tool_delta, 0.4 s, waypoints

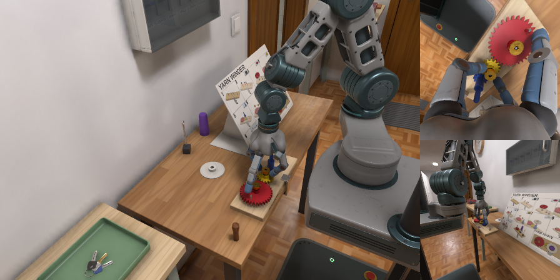R 132 669 728, 0 100 0, -79 0 61, 27, tips 0 -23 157, 107 0 151, 0 23 157, -109 0 150. Base. Camera 1500, -4 60 80, 100 7 0

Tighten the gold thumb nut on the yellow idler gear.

R500501500500500395495t500503501i517500487m500497501r485500487 B500500500
